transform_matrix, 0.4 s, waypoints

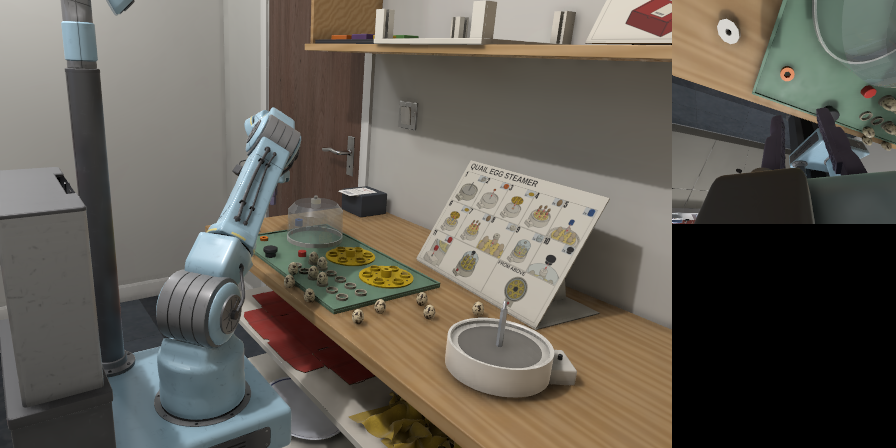R 414 518 128, -6 -6 -100, 61 -79 1, 33. Base. Camera -207 -810 514, 53 80 -30, 84 -54 4
matrix: 0.786 0.614 -0.065 0.414 0.611 -0.789 -0.064 0.518 -0.091 0.011 -0.996 0.128; gripper: 0.033
base: 0.000 0.000 0.000

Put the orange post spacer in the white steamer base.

matrix: 0.980 0.198 -0.029 0.418 0.198 -0.980 -0.010 0.514 -0.030 0.004 -1.000 0.114
